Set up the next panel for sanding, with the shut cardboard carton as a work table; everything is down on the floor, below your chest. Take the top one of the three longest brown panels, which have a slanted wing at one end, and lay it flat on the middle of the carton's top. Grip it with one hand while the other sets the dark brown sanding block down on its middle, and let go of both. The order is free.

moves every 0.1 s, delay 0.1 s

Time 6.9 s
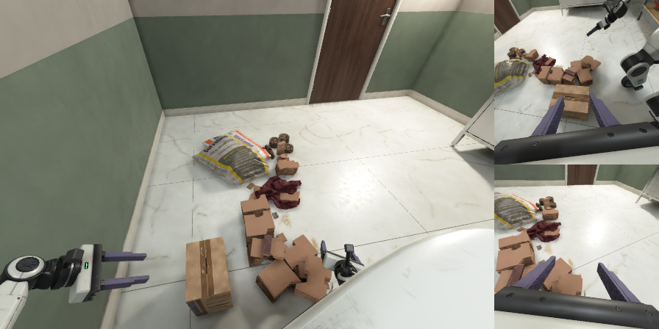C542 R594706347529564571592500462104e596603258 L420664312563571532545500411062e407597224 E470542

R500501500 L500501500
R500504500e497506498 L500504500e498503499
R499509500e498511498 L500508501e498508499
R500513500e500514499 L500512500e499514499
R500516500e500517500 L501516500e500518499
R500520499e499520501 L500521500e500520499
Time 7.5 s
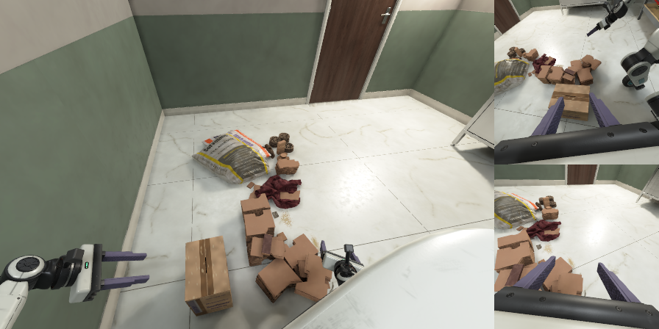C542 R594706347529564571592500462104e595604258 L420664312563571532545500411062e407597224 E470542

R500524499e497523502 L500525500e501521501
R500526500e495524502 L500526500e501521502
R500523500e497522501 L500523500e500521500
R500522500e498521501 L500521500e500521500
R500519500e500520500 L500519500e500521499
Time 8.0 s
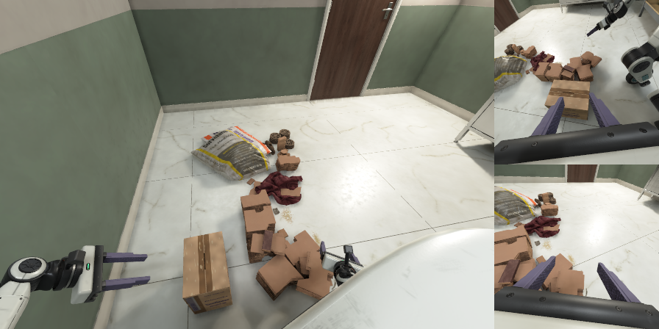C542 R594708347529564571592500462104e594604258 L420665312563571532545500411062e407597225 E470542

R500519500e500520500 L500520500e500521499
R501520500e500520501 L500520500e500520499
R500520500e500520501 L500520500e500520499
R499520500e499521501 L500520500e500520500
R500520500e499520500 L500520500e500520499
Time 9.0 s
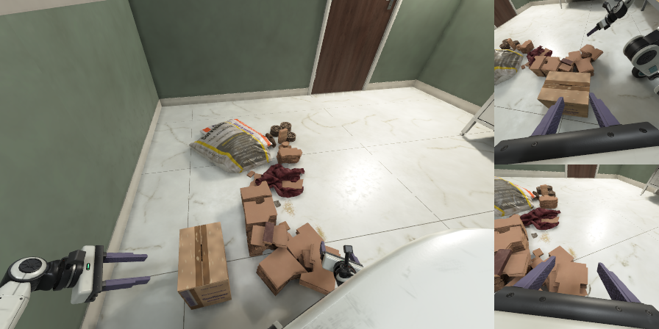C542 R594708347529564571592500462104e594605258 L420665312563571532545500411062e407597225 E470542

R500521500e499521501 L500521500e500521499
R500521500e499521501 L500521500e500521500
R500518500e501520500 L500518500e500520499
R500519500e500520500 L500519500e500520499
R500520500e500520500 L500520500e500520499
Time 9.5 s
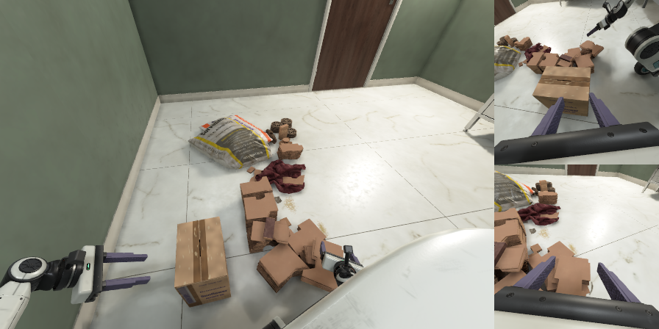C542 R594708347529564571592500462104e594605258 L420665312563571532545500411062e407597225 E470542

R500520500e500520500 L500520500e500521499
R500520500e500520500 L500520500e500521499
R500520499e500521501 L500521500e500520500
R500520500e500520501 L500521500e500520500
R500518500e501519500 L500517501e499520499
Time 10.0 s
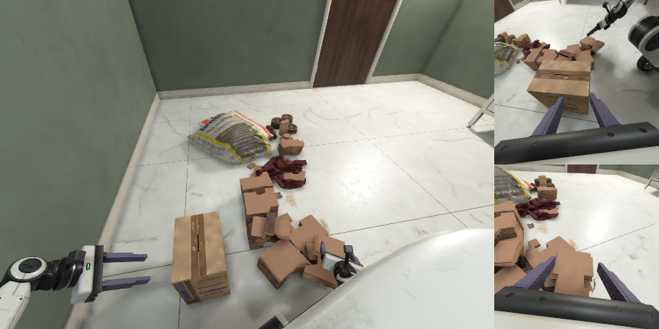C542 R594708347529564571592500462104e594604258 L420665312563571532545500411062e407597225 E470542

R500514500e504518498 L500514500e498520497
R500510500e504513498 L499510500e499515497
R501505500e501506500 L500505500
Re499501501 L500501500
hold
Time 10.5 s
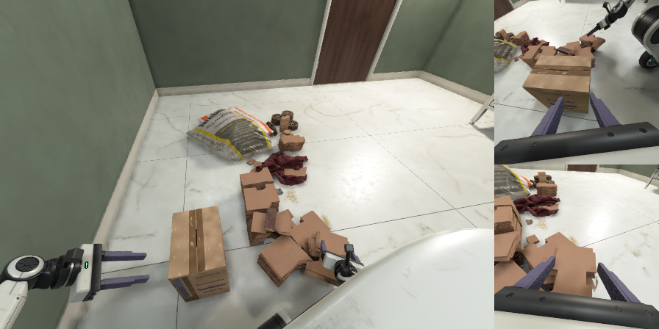C542 R594706347529564571592500462104e595604257 L420663312563571532545500411062e407597224 E470542

R499501500
hold
hold
R497509500
R494517501
R494521500500501500500
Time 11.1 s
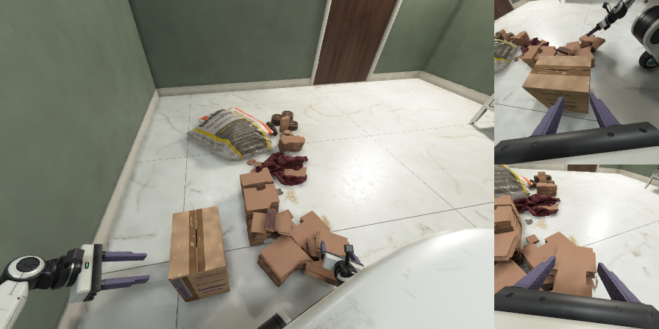C542 R594708347529564571592500462104e594605258 L420664312563571532545500411062e407597224 E470542

R496520500
R498516500
R500510500
R500505500
hold
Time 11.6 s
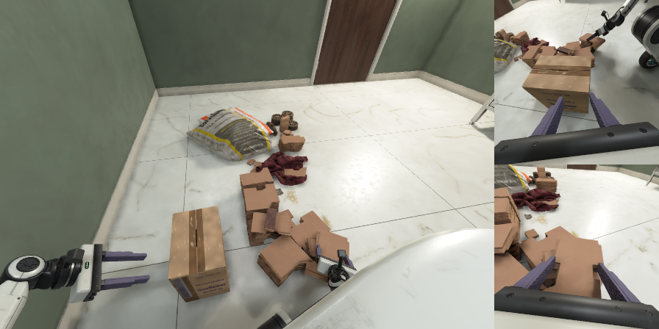C542 R592717347530564571592500461104e585609263 L420664312563571532545500411062e407597224 E470542

hold
R500500500500500500460
R501500499500500500460
R501500499500500500460
R500500500500500500460
R500500501500500500460
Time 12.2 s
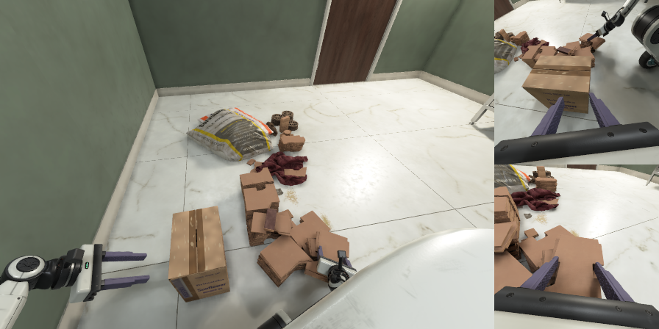C542 R592717347530564571592500461081e584609263 L420664312563571532545500411062e407597224 E470542

R500500501500500500490
R500500500500500500490
R500500500500500500490
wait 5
Re505498506
Re507496511
Re506496511
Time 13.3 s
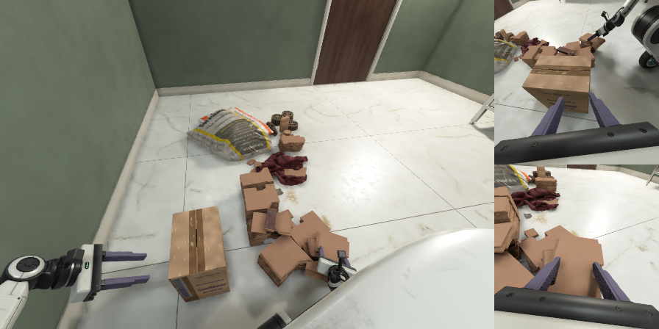C542 R592717347530564571592500461081e585609264 L420664312563571532545500411062e407597224 E470542

Re505496511
R500496500
R500487501
R497475500e526487495
R489464500500498500500e532482495
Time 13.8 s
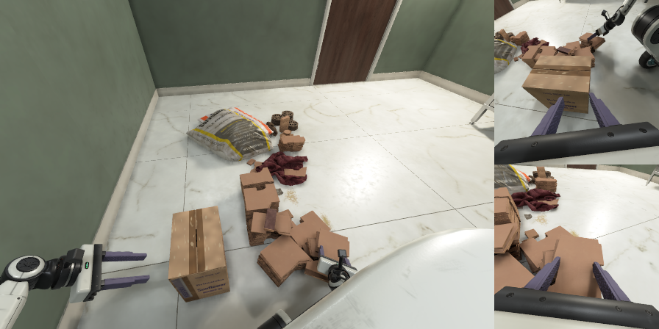C542 R592715347530564570592500461081e590606267 L420664312563571532545500411062e407597224 E470542

R479460500500497500500e528482496
R470461501501496500500
R463465501501495500500
R459468501501495500500
R457470500501495500500
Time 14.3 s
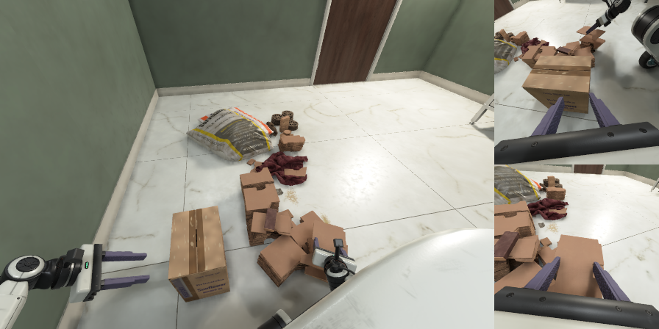C542 R579694347526565572594500466081e603597266 L420663312563571532545500411062e407597224 E470542

R456471500501494500500
R456472501500494500500
R456472501500494500500
R454473501500494500500
R453476500500494500500
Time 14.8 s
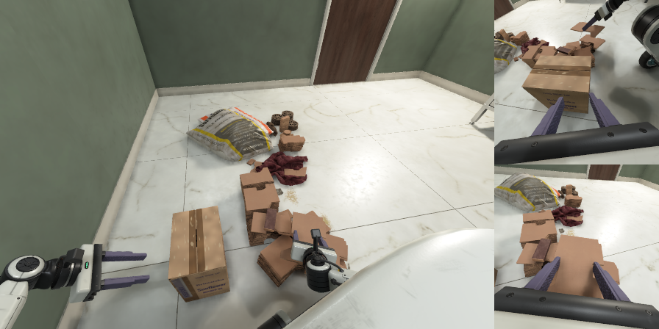C542 R555678347518564574597500476081e602598267 L420664312563571532545500411062e407597224 E470542

R452479500501494500500
R451482500501494501500
R450485500500494501500
R449488499500493500500e474510518
R448491499500493500500e474505530
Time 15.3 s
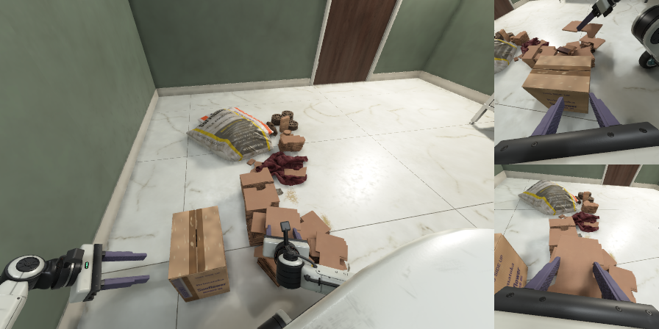C542 R528667347510565576599500487081e590605270 L420664312563571532545500411062e407597224 E470542

R448495500500493501500e471503530
R448498500500493501500e468504523
R448499499500493500500e465505518
R448500499500493500500e463505513
R447500499500493501500
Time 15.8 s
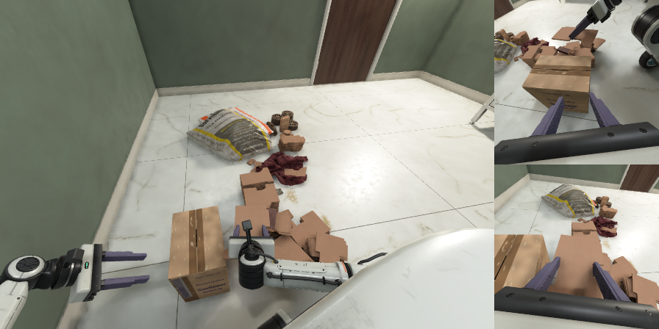C542 R500665347500564577600500500081e573608284 L420663312563571532545500411062e407597224 E470542

R447500499499493501500e462502508
R447500499499493500500e461499510
R448500499500493500500e461496511
R448500499500493501500e461494507
R452500499499494501500
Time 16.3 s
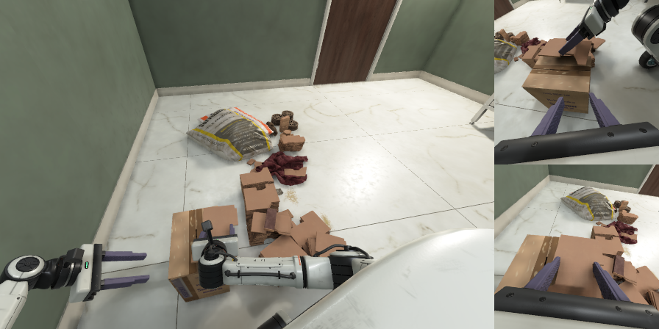C542 R470665346491564576599499513081e551608289 L420663312563571532545500411062e407597224 E470542

R460500498500495500500
R473500499500496500500
R487499500
R497499500500499501500
hold
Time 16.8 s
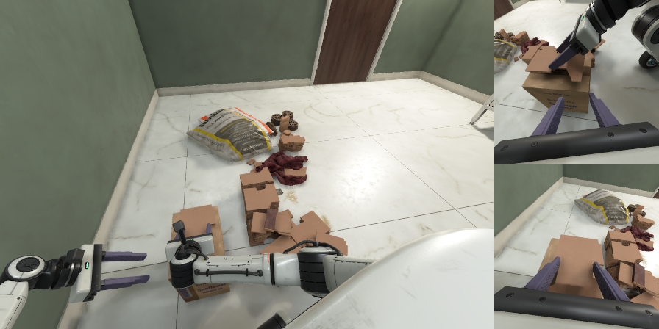C542 R452665346484564575598500521081e536606289 L420664312563571532545500411062e407597224 E470542

hold
hold
R501510500
R501520500e495499500
R500522499
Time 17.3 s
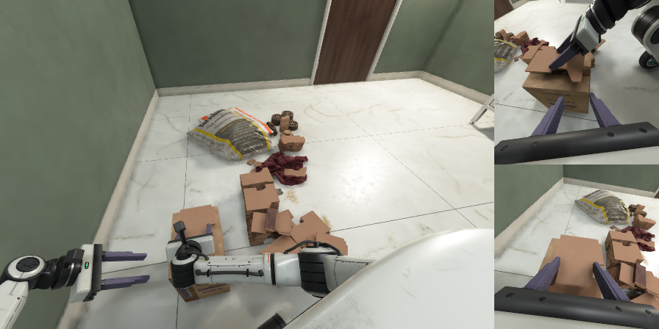C542 R452667346484564575598500521081e536606289 L420664312563571532545500411062e407597224 E470542

R499518500
R499513499
R500508500e497498503
hold
hold
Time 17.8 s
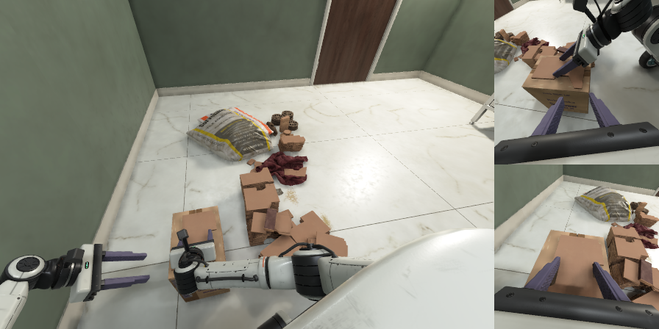C542 R452675346484564575598500521081e533605289 L420663312563571532545500411062e407597224 E470542

hold
R500500500500500500500
hold
hold
hold
R500500500500500500519
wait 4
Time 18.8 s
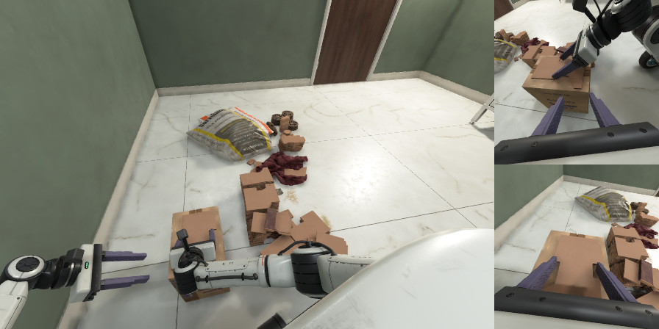C542 R452675346484564575598500521100e533605289 L420663312563571532545500411062e407597224 E470542

hold
R501496500
R501486500
R508478503499501500500
R525476510498504500500
R541481515497507500500
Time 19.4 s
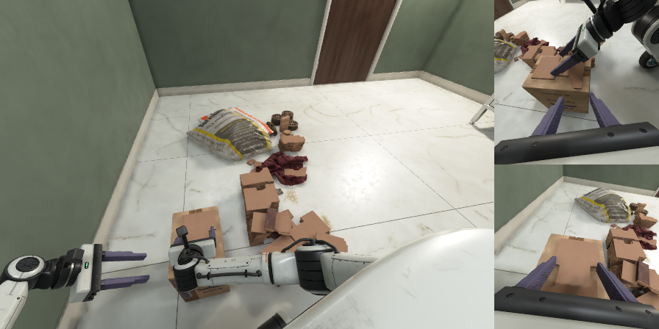C542 R453670347484564575598501520100e536605291 L420663312563571532545500411062e407597224 E470542

R548489518497509500500
R551497520497509499500
R552502520496509499500
R552504520496509500500 L501500501
R551509520497509500500 L505501502
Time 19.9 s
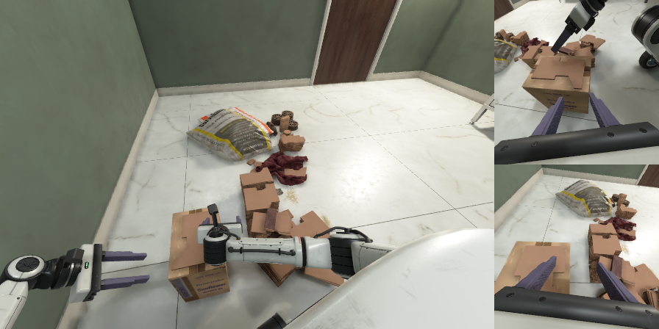C542 R479665356495569572600501505100e556604297 L420663312563571532545500411062e407597224 E470542

R549515519497509500500 L509502503
R548520518497509499500 L513503505
R546526517497508499500 L515503507500499500500
R541532516497507500500 L518504508
R537537513497506500500 L519504508
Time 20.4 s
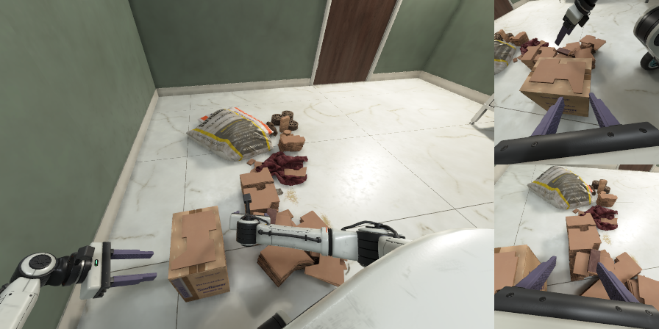C542 R506674366507574567599501489100e569602298 L426665314563571532545500411062e409598225 E470542

R533541512498506500500 L519504507
R528541510498505500500 L516504506
R522535508499504500500 L514503505
R515525506499502500500 L510502504
R507512502499501500500
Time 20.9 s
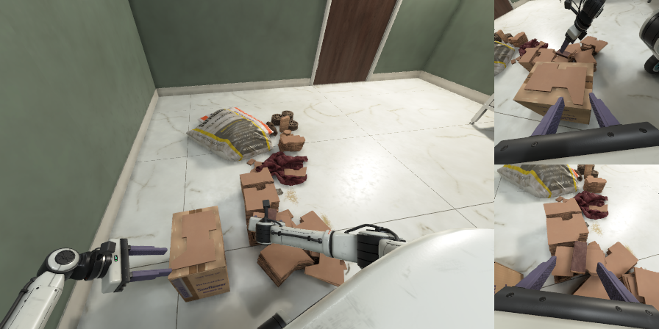C542 R523695373514576563598500479100e568603296 L435667318563571532546500411062e414600227 E470542

L501500501
R500499500
hold
hold
R501510504500500500480 L504507502
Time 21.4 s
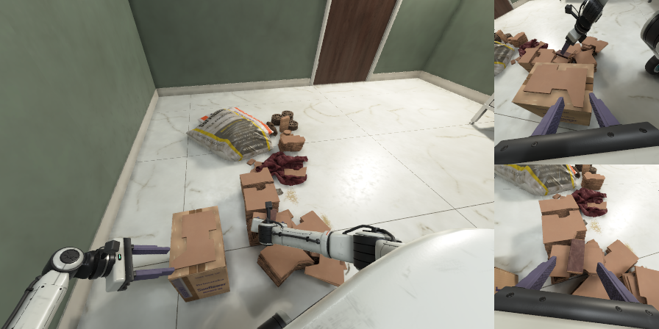C542 R525698373514577563597500478100e567603296 L436667319563571532546500411062e414600227 E470542

R502520508 L508514504
R502525510 L510516504500499500500
R502526511 L509515504
R502521508 L507513503
R501513505500499500500 L504508503
